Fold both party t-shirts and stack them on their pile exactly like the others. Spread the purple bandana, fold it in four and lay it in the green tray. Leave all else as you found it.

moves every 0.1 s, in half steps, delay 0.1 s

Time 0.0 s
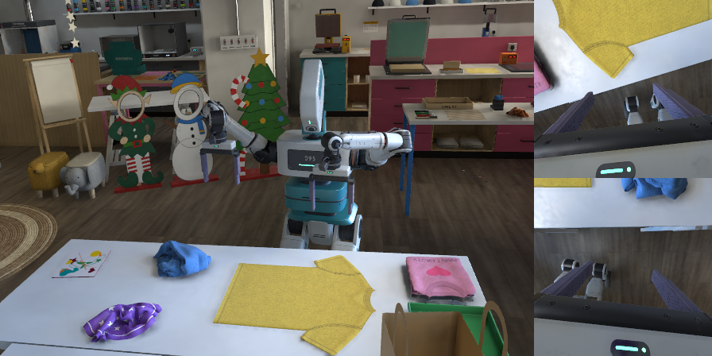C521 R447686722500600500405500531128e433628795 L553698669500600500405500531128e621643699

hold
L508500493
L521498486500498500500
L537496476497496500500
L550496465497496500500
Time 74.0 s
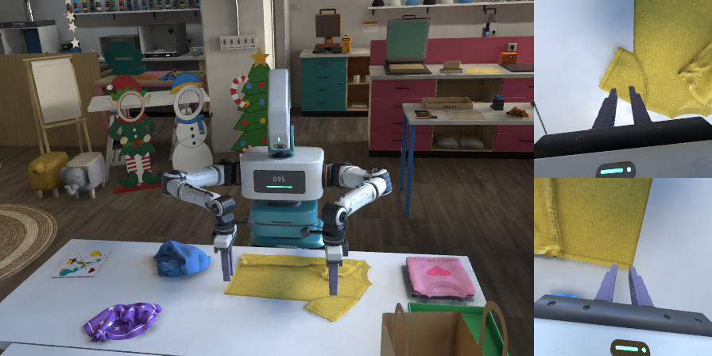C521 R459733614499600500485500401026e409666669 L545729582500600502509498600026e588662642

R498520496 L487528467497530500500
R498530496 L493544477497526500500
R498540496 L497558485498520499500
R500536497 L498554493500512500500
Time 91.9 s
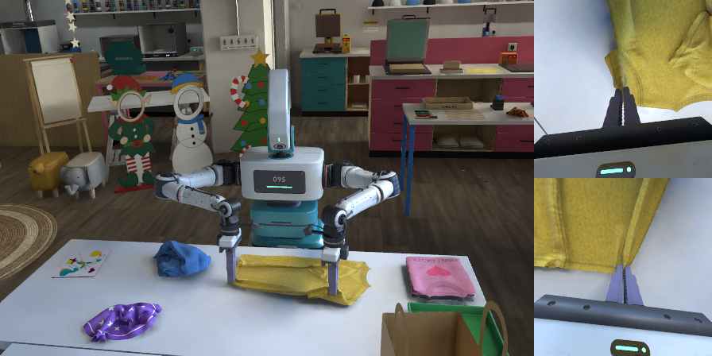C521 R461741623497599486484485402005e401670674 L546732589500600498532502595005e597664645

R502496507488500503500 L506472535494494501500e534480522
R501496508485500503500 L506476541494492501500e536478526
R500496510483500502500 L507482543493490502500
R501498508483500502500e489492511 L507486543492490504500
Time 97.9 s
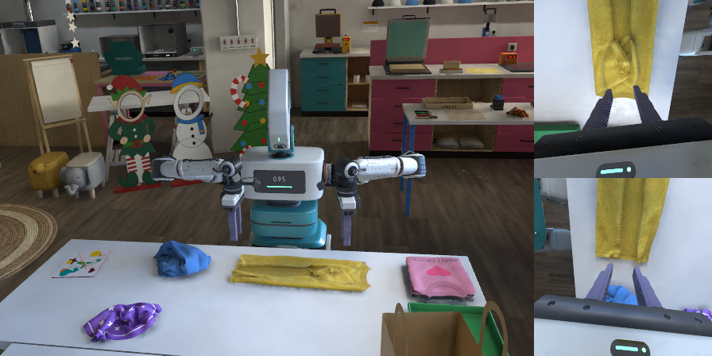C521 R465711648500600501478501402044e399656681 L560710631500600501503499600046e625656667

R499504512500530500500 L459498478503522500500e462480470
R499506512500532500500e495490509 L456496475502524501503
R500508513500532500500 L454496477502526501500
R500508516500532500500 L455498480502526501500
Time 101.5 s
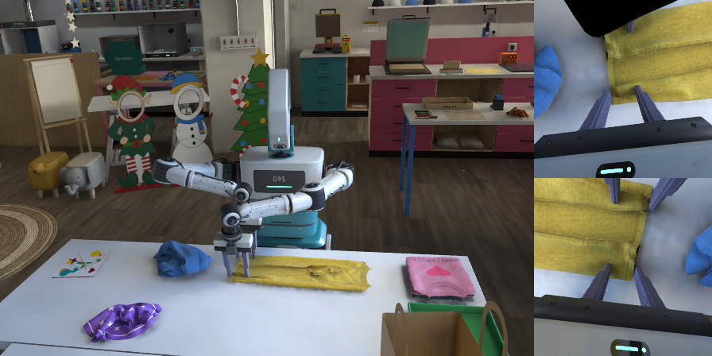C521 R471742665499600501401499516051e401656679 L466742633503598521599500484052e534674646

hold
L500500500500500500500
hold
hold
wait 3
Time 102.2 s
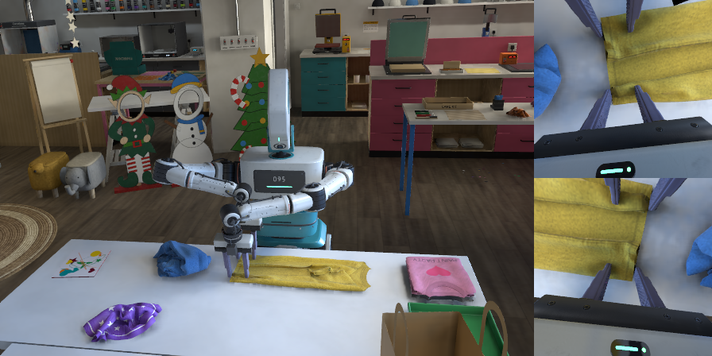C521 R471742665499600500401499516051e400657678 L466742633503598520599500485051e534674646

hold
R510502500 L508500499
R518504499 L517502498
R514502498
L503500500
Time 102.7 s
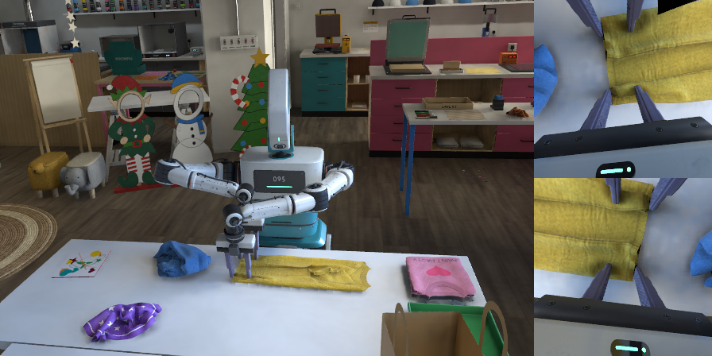C521 R474743665499600500401499516051e402657677 L468742632503598520599500485051e536674645

hold
R500502500
hold
R500500500
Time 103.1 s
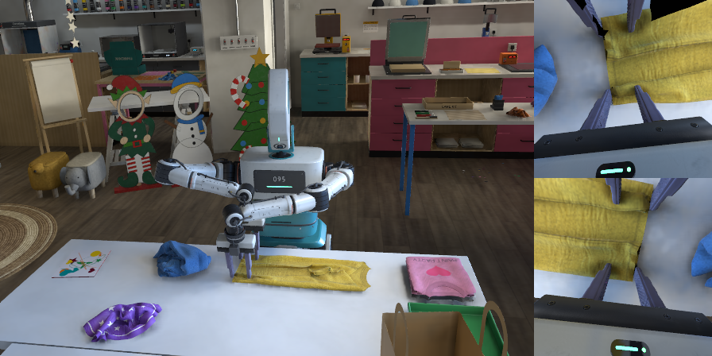C521 R474743665499600500401499516051e403657676 L468742632503598520599500485051e537674645

R500500500 L500502500
R500502500 L502504501
R500506500 L502506501
R500506500 L500506500
R500506500 L499506502
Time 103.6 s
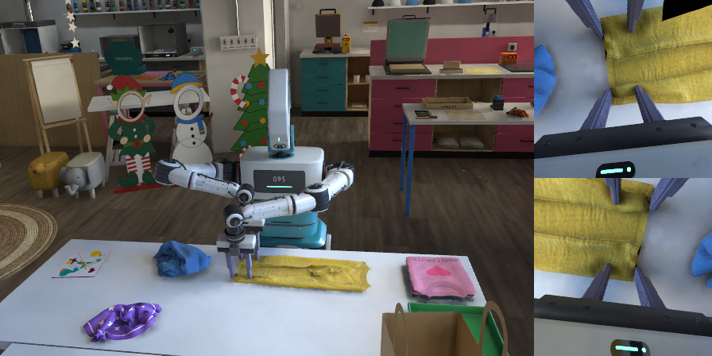C521 R474744665499600500401499516051e403657676 L469743632503598520599500485051e537675644

R500506500 L500506503
R500506500 L502506501
hold
hold
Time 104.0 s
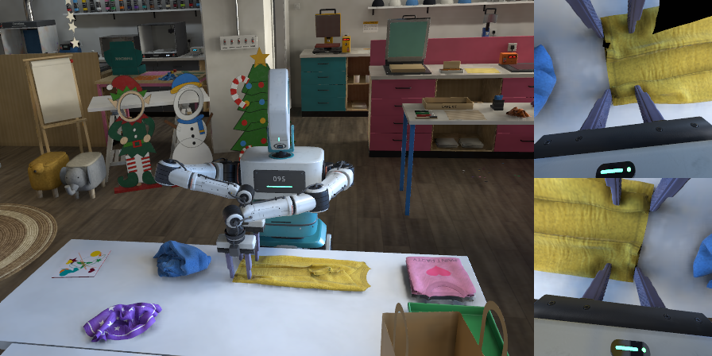C521 R474744665500600500401499516051e403657676 L468743633503598520599500485051e537675644

L502506501
R500506500500500500495 L502506501501500498494
R503506500 L503506500
R503506500502500501490 L506506499502500501490
R506506499 L506506499
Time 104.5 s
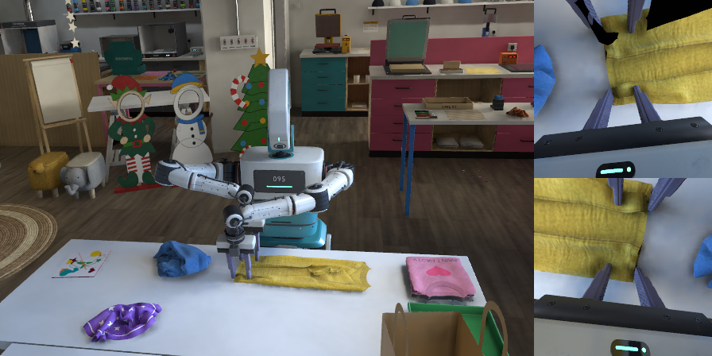C521 R474744665500600500401500516048e403657676 L469743633504598520599500485041e537675645

R503506500502500501495 L506506499500500500495
R503506500 L506506499
R503504500500500500495 L506506499501500498495
R506506499 L506506499
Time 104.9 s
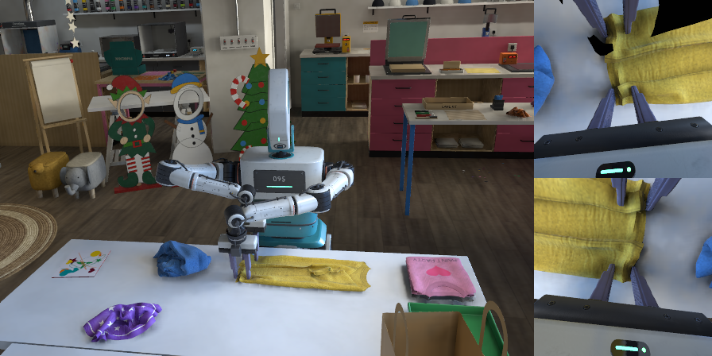C521 R476744664500600500401500516031e404657675 L470743632503598520599500485032e539675644

R504506498500500500496 L506508499500500500495
R506504499 L508506499
R504506498502500501494 L506506499500500500494
R504506498 L506506499
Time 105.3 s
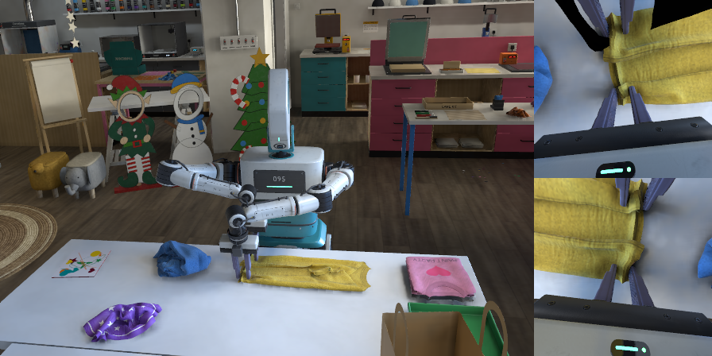C521 R477744664500600500401500516022e404657675 L471743632503598520599500485023e540675643

R503506500500500500495 L506506499501500498494
R506506499 L507506498
R506506499500500500494 L506506499500500500495
R506504499 L507506498
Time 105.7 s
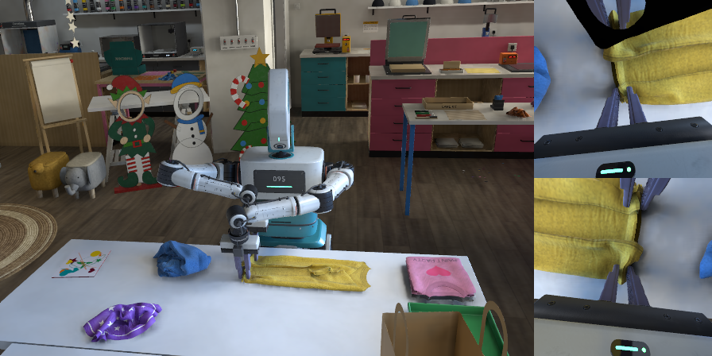C521 R478744664500600500401500516013e406657674 L472743632503598520599500485014e540675643

R506504499502500501494 L507506498500500500493
R507506498502500501494 L508506499500500500493
R506506499 L508506499500500500494
L505504497501500498494
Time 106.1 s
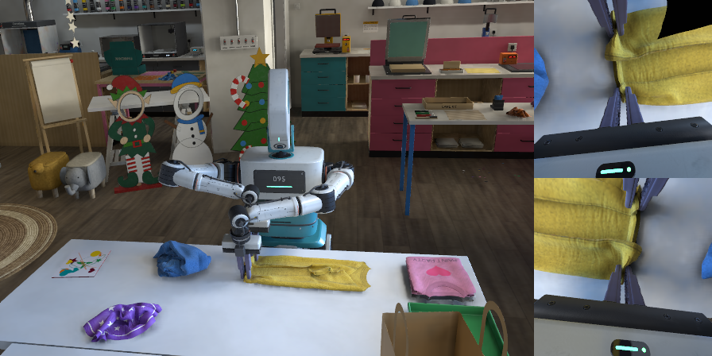C521 R479744664499600500401499516008e407657673 L473743632503598520599500484011e542675642

L502504497501500498495
R502504501 L501506498
hold
hold
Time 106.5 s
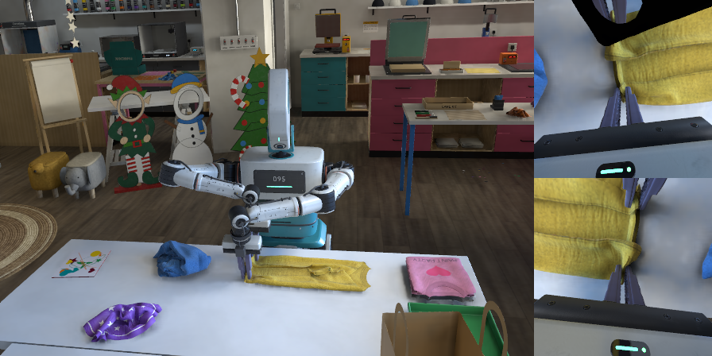C521 R479744664499600500401499516008e408657673 L474743632503598521599500484011e542675642

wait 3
R500496500 L501498498
R500486500 L501488498
R500474500 L500476500
R498464499 L500464500
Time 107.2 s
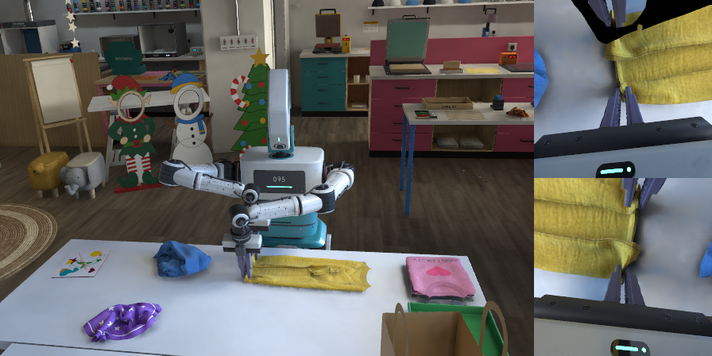C521 R479742664499600501401499515008e407657673 L474741632504598521599500484011e542675642

R498458499 L500458500
R500454500498500499500 L500454500
R500452500 L500452500
R498452499 L500452500
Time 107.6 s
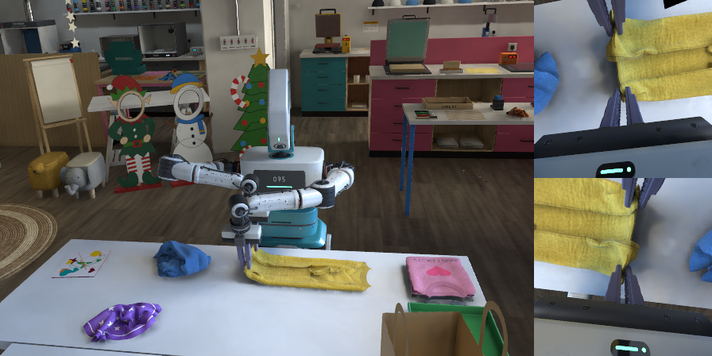C521 R479732664500600500401500515008e406653676 L474732632503598521599500485011e542670643

R500452497 L498454499e495468509
R500454500 L498454499e495472509
R501452498 L501452498e494476508
R501452498 L502454497
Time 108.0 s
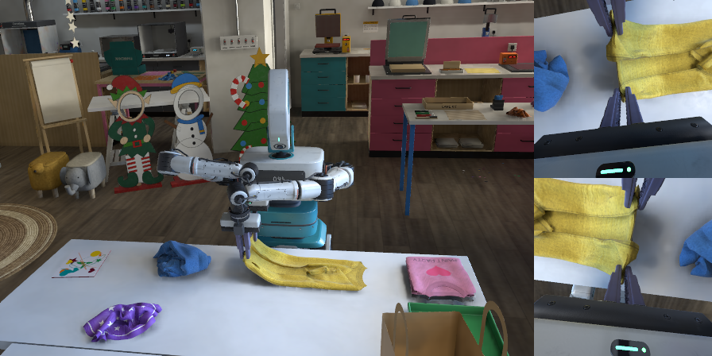C521 R479722663500600500401500516008e405649678 L474721632503598521599500485011e541664644

R501454498 L501454498
R502454497e504478511 L502454497
R504454495e507476511 L505454497
R507454495 L508454496
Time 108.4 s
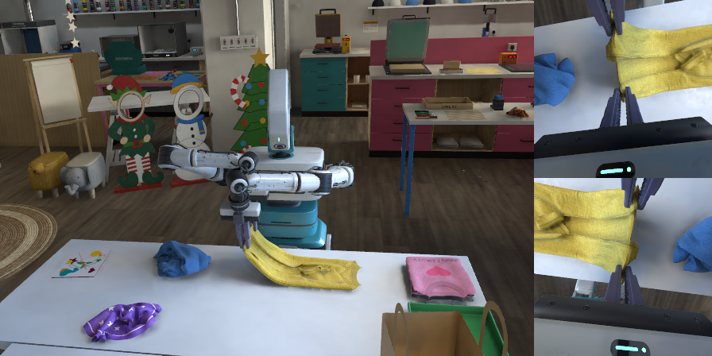C521 R479711663500600500401500516008e406644681 L474711631503598521599500484011e540660646

R517458495 L517458495
R525464494 L525464494
R532474492 L532474492
R532484492 L533484493
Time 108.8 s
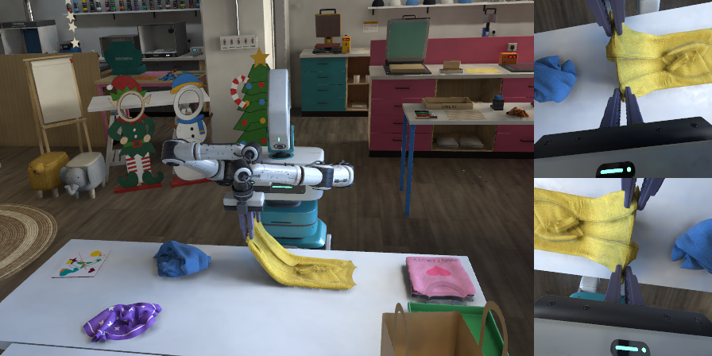C521 R484702661500600500401500515008e410640681 L478702630503598521599500484011e541655647

R528490494 L528490494e532486497
R521494496 L521494496e523484500
hold
R503500500 L503500500
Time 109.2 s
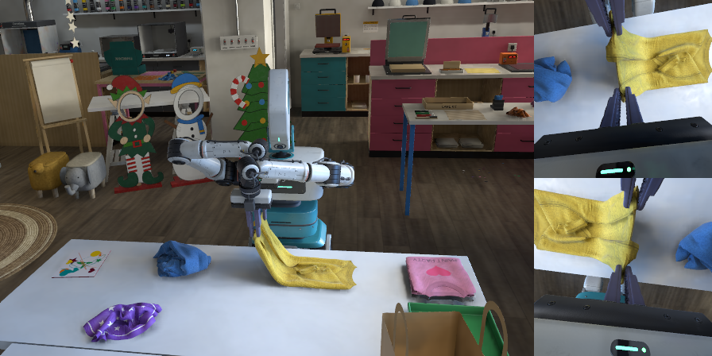C521 R489700660500600500401500516008e416638678 L484700629503598521599500485011e547653646

hold
hold
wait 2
R508500499 L508500499499500502500
R518500496 L517500498
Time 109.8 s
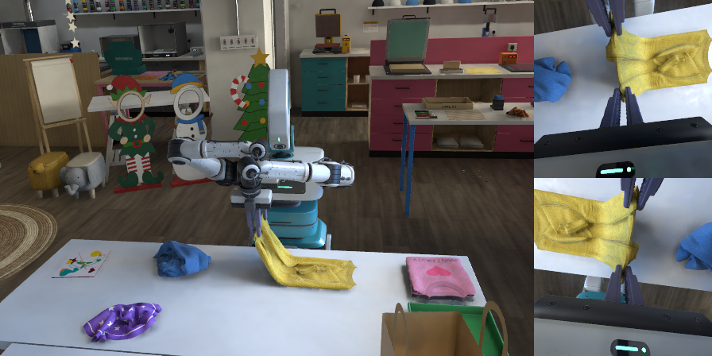C521 R489700660500600500401500516008e416638678 L484700629503598521599500484011e547652646

R531502496 L529502495500498503500
R538502494 L538502494501498506500
R543504493 L543504493502500507500
R549506493e543492488 L548506494501500506500
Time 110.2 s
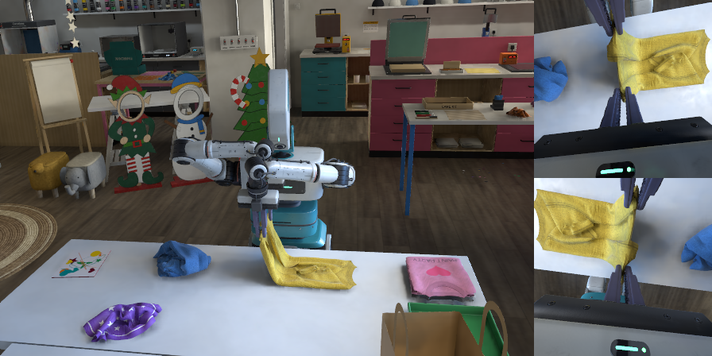C521 R495700659500600500401500515008e422637676 L490700628501598520599502485011e556653644

R549508493e545492487 L549508493502498504500
R549508493e545498487 L549508493502498504500
R549510493e543502488 L549510493502498507500
R546512493e544502489 L548512494502498507500
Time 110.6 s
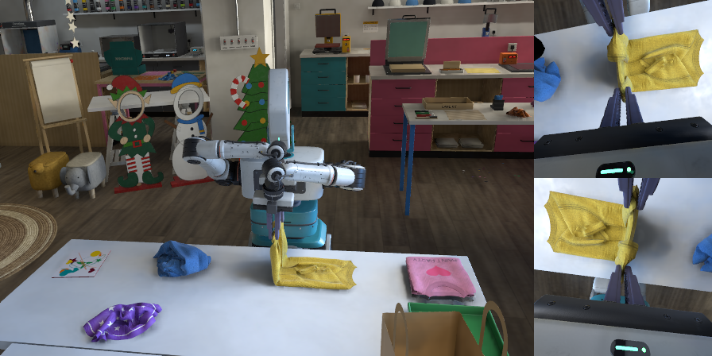C521 R506702657500600500401500516008e432636672 L501702626497598521599506486011e569655642

R546512493500502497500 L548512494501498508500
R546514493 L546514493501498508500
R546516493499500494500 L546516493503498510500e559514508
R545518495 L543518493501498511500
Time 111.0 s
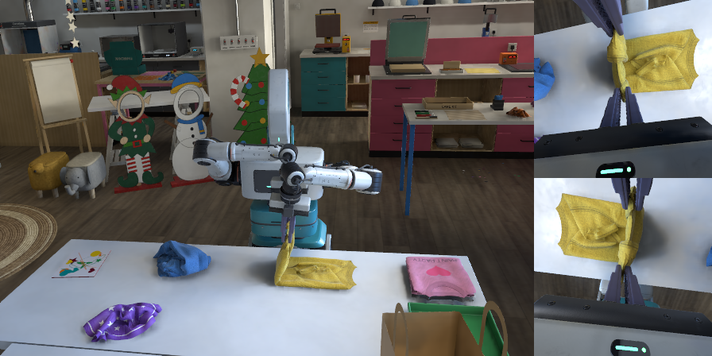C521 R516705656501600500401501516008e442637670 L511704624490597522598513488011e583659642

R542520495499500494500 L541520494501498511500
R542524495499500494500 L542524495501498511500
R541526494499500494500 L539526495503498512500
R541526494498500496500 L539528495503498512500
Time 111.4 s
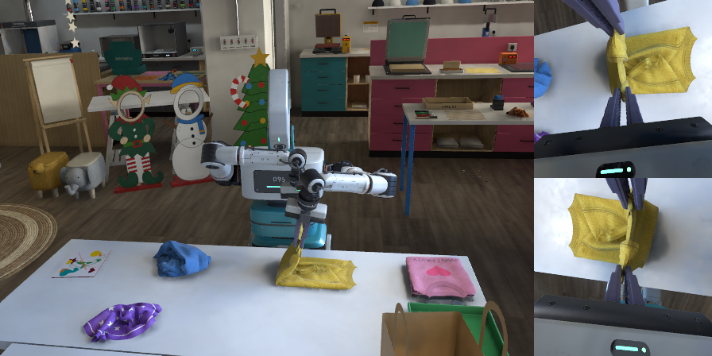C521 R526709654504600500401504516008e449640667 L521709623481596523597521490010e596664644

R539528495498500496500e529510495 L538530494501498511500
R536530496499500494500e527510495 L538530494501498511500
R535532494499500494500 L536530496501498511500
R535532494499500494500 L536532496501496511500
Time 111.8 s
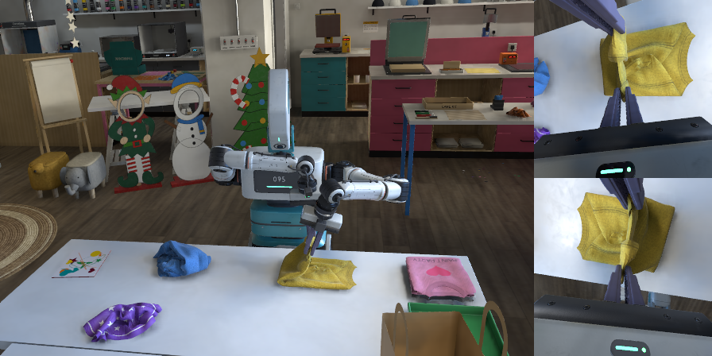C521 R535716653508600499402508516008e455643666 L529715622472593524595530491010e607671648

R534534496498500493500 L534532496503496512500
R532534497499500492500 L534534496503498512500
R531536496499500492500 L532536495501498511500
R529538495498500493500 L531538496501498511500e531518525
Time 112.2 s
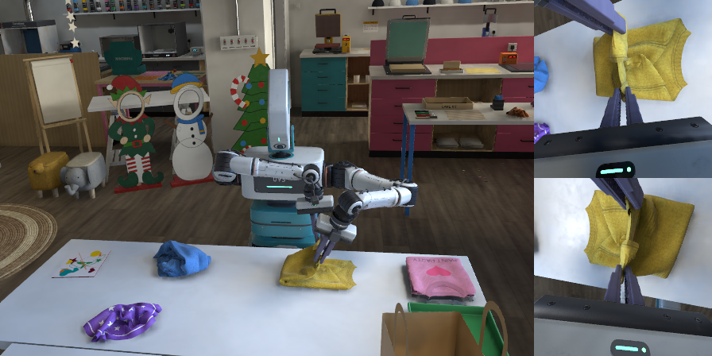C521 R542723652512599499402512516008e460647664 L537723621463590525592539494010e616677654

R528540497498500493500 L528540497501498511500e529516525
R525540497499500492500 L528540497501496511500
R521538496 L524538496500496510500
R520534498499500494500 L520532498501498508500
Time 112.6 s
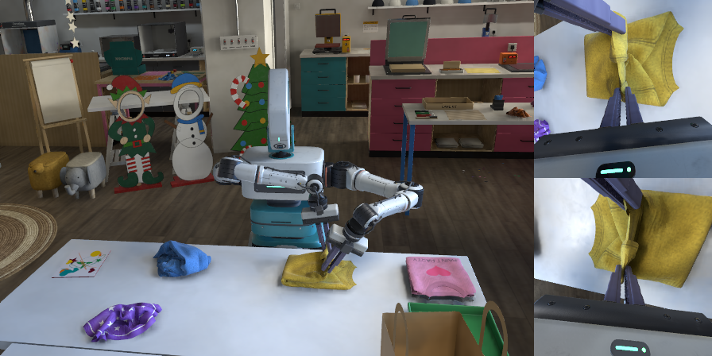C521 R548732651517598498403518516008e463653662 L544732620455586525588547496010e623681659

R516528500499500494500 L514526498501500506500
R508518499498500496500 L510518497501500506500
R506508499 L507510498
hold
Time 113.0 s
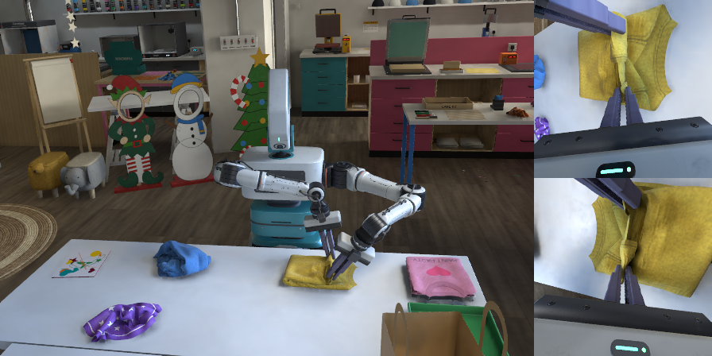C521 R551738651521598497403521515008e465656661 L547738619451583525586552497010e626685662

L500500500
hold
hold
hold
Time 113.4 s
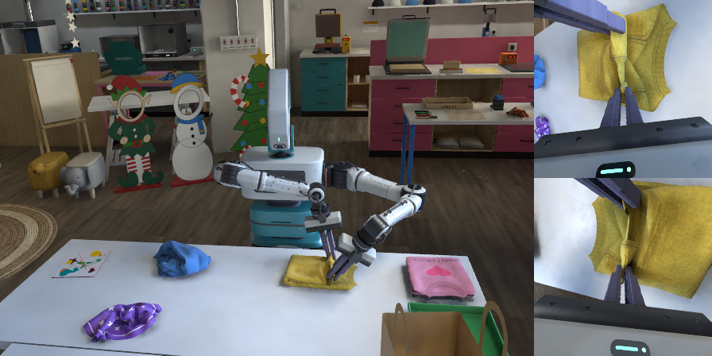C521 R552738651521598497403521515008e465656661 L547738619450583525585552497010e626685662

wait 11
R500502500500500500522 L500500500500500500520
hold
hold
hold
hold
